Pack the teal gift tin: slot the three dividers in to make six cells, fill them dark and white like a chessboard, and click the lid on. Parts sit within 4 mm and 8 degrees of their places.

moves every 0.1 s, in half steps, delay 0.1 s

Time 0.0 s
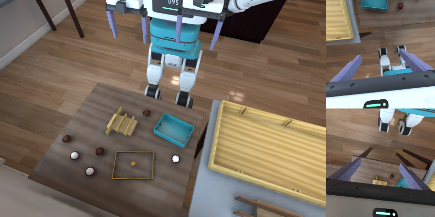C557 R466617420500600500596500474128e403563459 L534609401500600500403500526128e608554409

hold
B504500504
B515500514
B530501527
R500502494 B543502539
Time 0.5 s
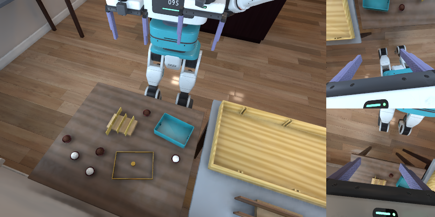C557 R468616412500600499597500478128e403563448 L537609396500600500402500522128e610554406

B553502547
B558502552
L502500500 B559503554
B556503551
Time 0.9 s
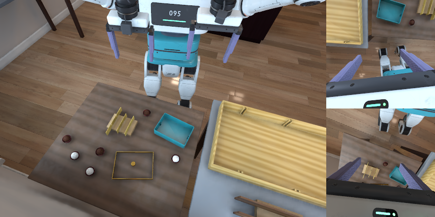C557 R475617384500600500600500491128e405563418 L545609377500600500400500509128e615554399

B550502545
B539501536
B525501524
L498498504 B510501510
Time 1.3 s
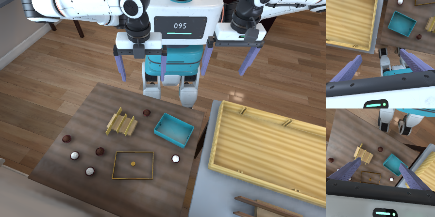C557 R485617359500600500600500503128e413563381 L556609361500600500400500496128e623555391

L498498504
hold
hold
hold
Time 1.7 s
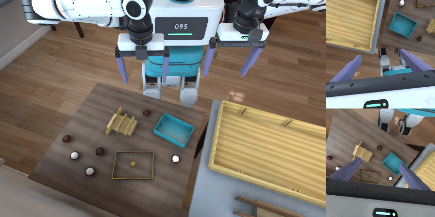C557 R486617358500600500600500504128e414563377 L556609361500600500400500495128e625554390

hold
hold
R492508498500502500460 L510500504
R480518495500504500460 L526500509
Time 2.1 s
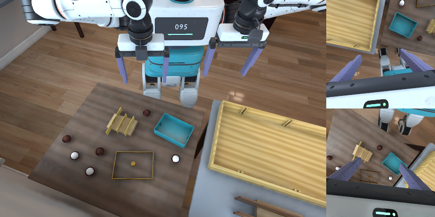C557 R486617358500600500600500504128e414563376 L557609361500600500400500495128e625554390

R462532493500508500460 L547500519
R446544490500510500500 L567500528
R434556488500514500500 L581500532e560530554
R426562486500516500460 L587500533e560536560
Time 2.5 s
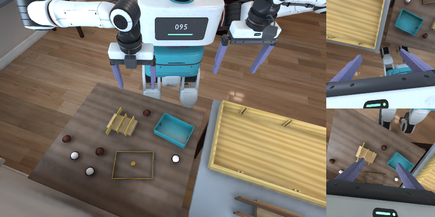C557 R477625356501600500600499498096e408568379 L568609365499600500400499496128e633559396

R422566486500516502460 L587500535e556542560
R422566486500514502460 L587500535e550546560
R426566486500514502472 L585500533e542546557
R430568488500516500500 L581500532e536546555
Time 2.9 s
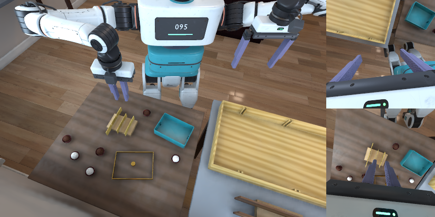C557 R460639352501600500599499486020e396579388 L587609373499600499400499495128e645568410

R442572488500516500500 L569500526e527538547
R454574491500514502500 L555498520e517522543
R468576493498512502500 L538500513e509508532
R478572495498512502500 L522500509e505502522
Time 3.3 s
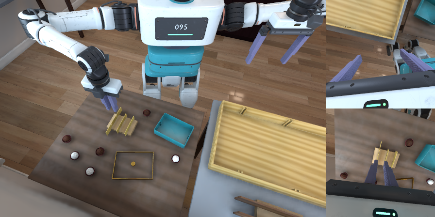C557 R448657350500600500597500474020e389589397 L602609378499600500400499495128e652577423

R488564498500510500500 L510500504e502498510
R494552500500508500500 L504500502
R498536500498506500500
R500522500 L500500500
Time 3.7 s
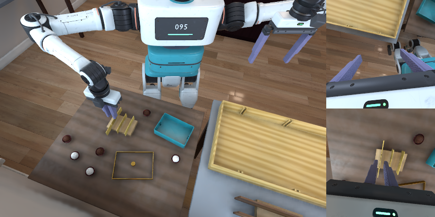C557 R446668350500600501595500468020e388592397 L603609379500600500400500496128e652576424

R500510500500502500500
hold
hold
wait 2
R500508500
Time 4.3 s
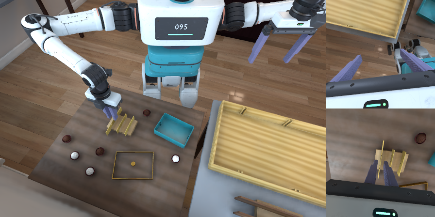C557 R446670350500600500594500467020e388592397 L603609379500600500400500495128e652576424

R500518500
R500526500
R500530498
R500526500
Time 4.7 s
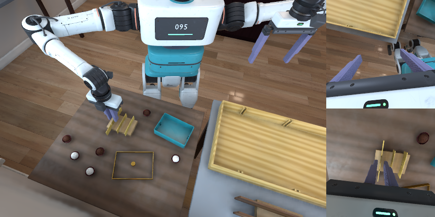C557 R446674350500600500594500467020e388593396 L603609379500600500400500495128e652576424

R500516500
hold
R500502500
hold
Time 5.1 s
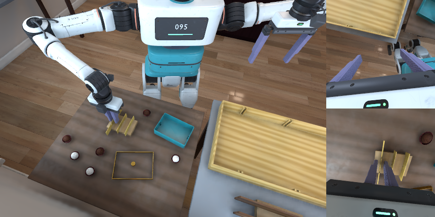C557 R446678350500600500594500467020e389595396 L603609379500600500400500495128e652576424

hold
R500500500500500500480
hold
hold
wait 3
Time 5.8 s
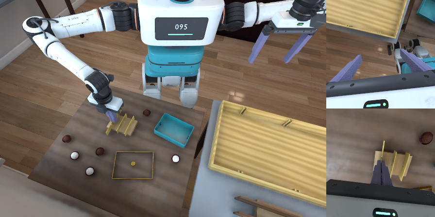C557 R446678350500600500594500467001e389595396 L603609379500600500400500495128e652576424

R500498500
R500486500
R500472498
R508456498500506500500
R518448497500516500500e506478490
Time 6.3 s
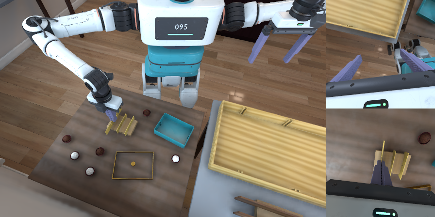C557 R446675350500600500594500467001e388594396 L603609379500600500400500495128e652576424

R532456495500526500500
R544470493500534500500
R552486492500538500500
R554496490500538500500
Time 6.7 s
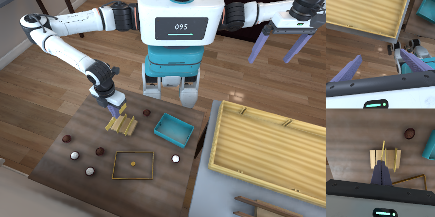C557 R452665349500600500587500451001e391590392 L603609379500600500400500495128e652576424

R554500492502538500500
R556500490500538500500
R556500490500538500500e539486455
R556500492500538498500
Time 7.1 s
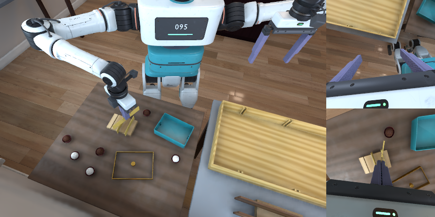C557 R464665347499600500569501428001e399588381 L603609379500600500400500495128e652576424

R554500490498538498500
R554500490498538500500
R556500490500538500500
R556500492500538498500
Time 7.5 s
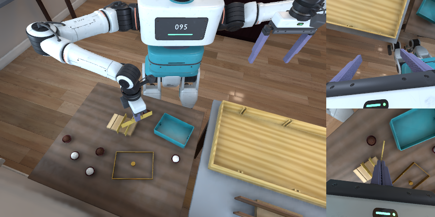C557 R476665345499600500546500411001e408586372 L603609379500600500400500495128e652576424

R554500492500538498500
R554500492500536500500
R556500490500536500500e549490471
R556500490498538500500
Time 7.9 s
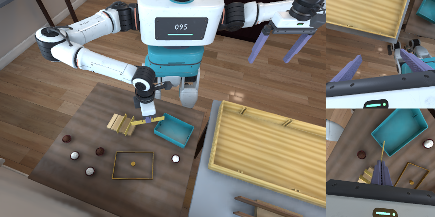C557 R489665343500600501519501402001e418585365 L603609379500600500400500495128e652576424

R554500490498538500500
R554500492500538498500
R554500492500538498500
R554500490498538500500
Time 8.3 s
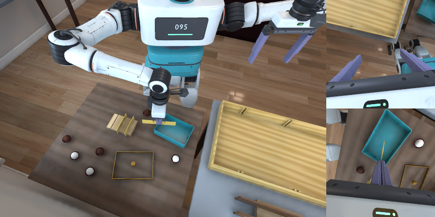C557 R502665341500600501486501401001e432584358 L603609379500600500400500495128e652576424

R554502492498536500500
R550504492500534498500
R540506493500528498500
R530508495500520500500
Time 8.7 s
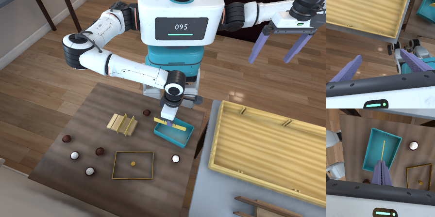C557 R513665339500600500460500408001e442584355 L603609379500600500400500495128e652576424

R516508496498514500500
R506508498498508500500
R502506500500504498500
hold
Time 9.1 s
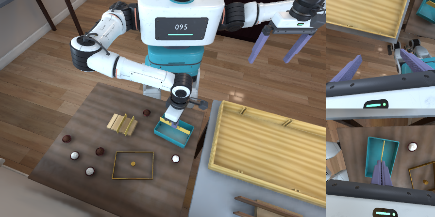C557 R516667338500600500452500412001e445585355 L603609379500600500400500495128e652576424

hold
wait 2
R500502500
R500506500
R500512500
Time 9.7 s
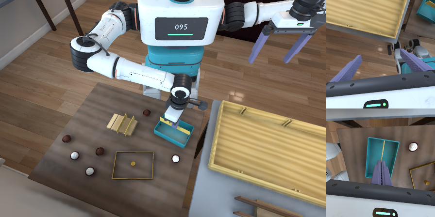C557 R517668338500600500452500412001e445585355 L603609379500600500400500495128e652576424

R500514500
R500518500
R498524500
R498528500
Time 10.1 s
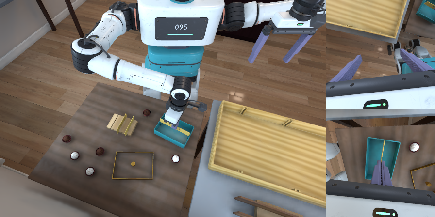C557 R517670338500600500452500412001e445587355 L603609379500600500400500495128e652576424

R500528500
R502526500e506506498
R500524500
R500514500
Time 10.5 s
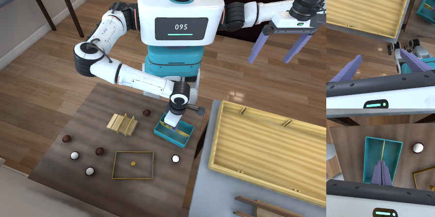C557 R517677338500600500452500412001e446589354 L603609379500600500400500495128e652576424

hold
hold
R500502500500500502519
hold
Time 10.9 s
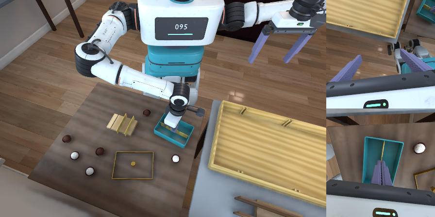C557 R517678338500600500452500412001e446590354 L603609379500600500400500495128e652576424

hold
hold
hold
hold
R500496500
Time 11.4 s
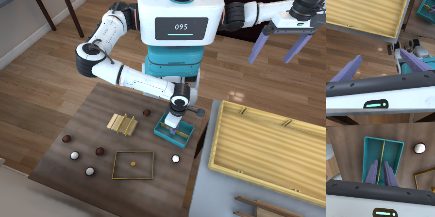C557 R517678338500600500452500412020e447590354 L603609379500600500400500495128e652576424

R500480500
R500462500
R496456502500506498500
R490458502500516500500
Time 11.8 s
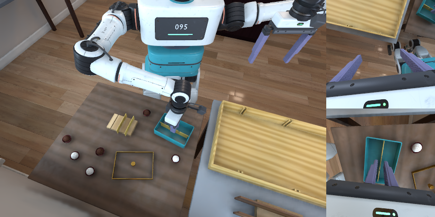C557 R516672338500600500450500413020e445587355 L603609379500600500400500495128e652576424

R476462503500526500500
R466468507500534500500
R456482511500536500500
R452492511500536500500
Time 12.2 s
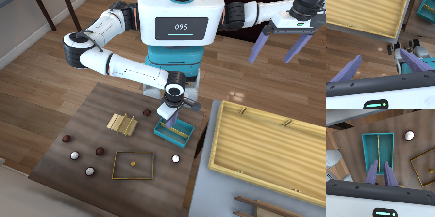C557 R511665339500600500434500425020e440583356 L603609379500600500400500495128e652576424

R450498510502536500500
R450498510502536502500
R448500510500536502500
R448500510500536500500
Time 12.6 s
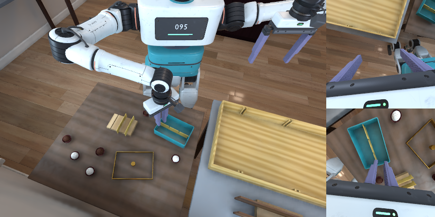C557 R498665342500600500414500449020e427581361 L603609379500600500400500495128e652576424

R450500512500538500500
R450500512500536500500e461492525
R450500510502536502500
R450500510502536500500
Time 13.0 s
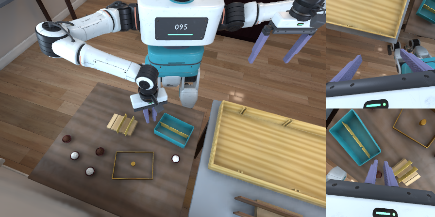C557 R488665344500600499404500471020e419581365 L603609379500600500400500495128e652576424

R450500510500536500500
R448502510500536502500
R450504510500536502500
R452506511500536500500
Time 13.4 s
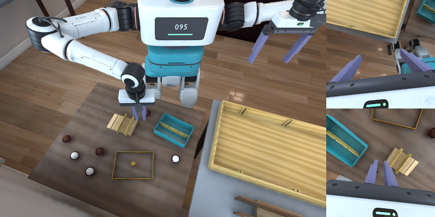C557 R477665346500600500400500498020e410581372 L603609379500600500400500495128e652576424

R454510511500534500500
R458514509502532500500
R470518505502526502500
R482522503500520502500
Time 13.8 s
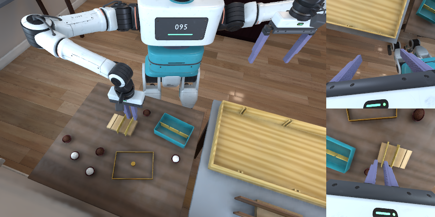C557 R467668348500600500403500525020e401584379 L603609379500600500400500495128e652576424

R492518502500514500500
R498510500500508500500e500496500
R500504500
hold
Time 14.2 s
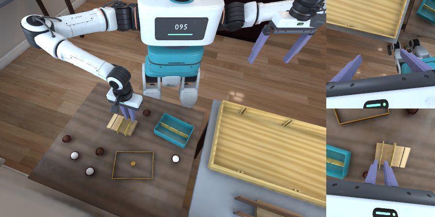C557 R466671348500600500405500532020e401584380 L603609379500600500400500495128e652576424

hold
hold
R502508500
R502516500
R500524498
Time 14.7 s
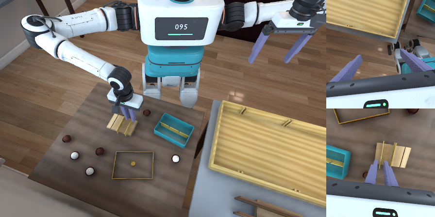C557 R466672349500600500405500532020e401584380 L603609379500600500400500495128e652576424

R500528498
R500524500
R500516500
hold
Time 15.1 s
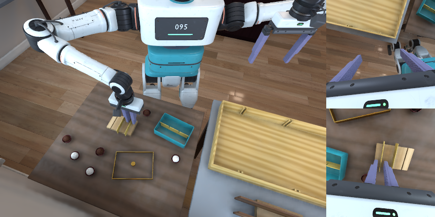C557 R466677348500600500405500532020e402587378 L603609379500600500400500495128e652576424

hold
hold
R500500500500500500480
hold
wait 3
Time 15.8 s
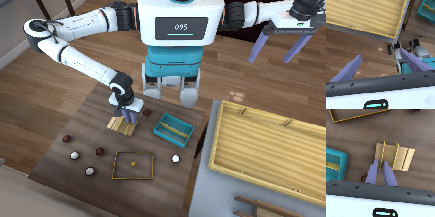C557 R466677348500600500405500532002e402587378 L603609379500600500400500495128e652576424

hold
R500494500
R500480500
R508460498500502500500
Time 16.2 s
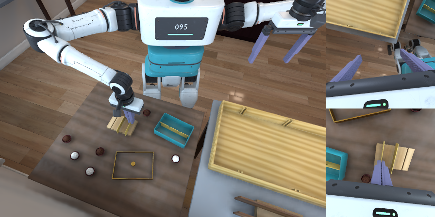C557 R466677348500600500405500532001e402587378 L603609379500600500400500495128e652576424

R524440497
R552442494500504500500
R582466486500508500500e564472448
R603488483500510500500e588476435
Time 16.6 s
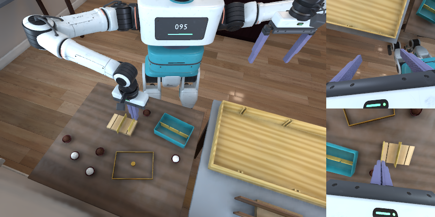C557 R477665347500600500407500536001e409581373 L603609379500600500400500495128e652576424

R611498483500508500500e594486437
R610500485500508498500e598494445
R610500485500510498500
R607500483500510498500
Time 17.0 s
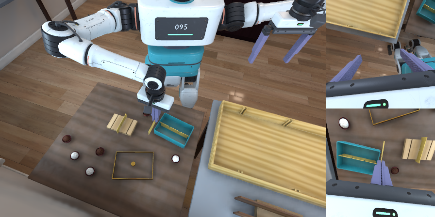C557 R498665344499600500409499541001e425578363 L603609379500600500400500495128e652576424

R602500485500508498500
R588504487498506498500
R572506488498506498500
R550508492
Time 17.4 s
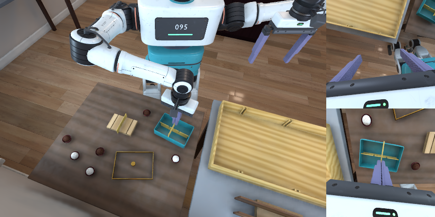C557 R521665341500600500412499547001e450580355 L603609379500600500400500495128e652576424

R526510495498502500500
R510510498
hold
R500502500500500498500
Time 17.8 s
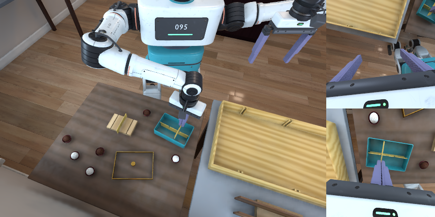C557 R525667340500600500412500548001e454581355 L603609379500600500400500495128e652576424

hold
hold
R500502500
R500506498
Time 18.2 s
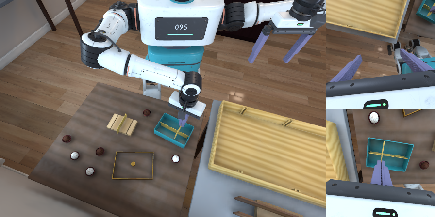C557 R525667340500600500412500548001e453582355 L603609379500600500400500495128e652576424

R500512498
R500516500
R500520500
R500522500
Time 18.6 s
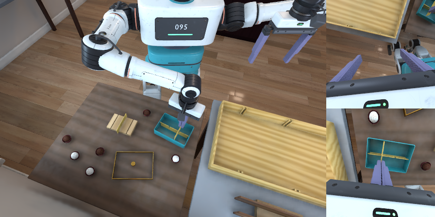C557 R525671340500600500412500548001e453583354 L603609379500600500400500495128e652576424

R500526500
R500528500
R500528500
R500522500
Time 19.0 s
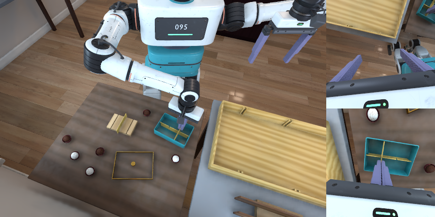C557 R525677340500600500412500548001e454587354 L603609379500600500400500495128e652576424

R500514500
hold
R500502500
hold
R500502500500500500519
hold
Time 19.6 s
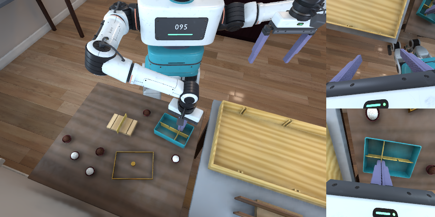C557 R525678340500600500412500548001e454587353 L603609379500600500400500495128e652576424

hold
hold
R500498500
R500480500
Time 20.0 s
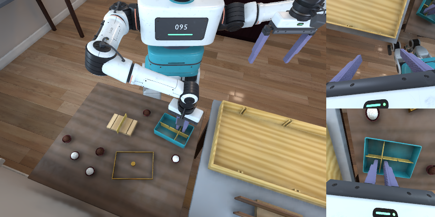C557 R525678340500600500412500548020e454587353 L603609379500600500400500495128e652576424

R498460500
R486446504
R470442505500496500500
R436458512502494500500
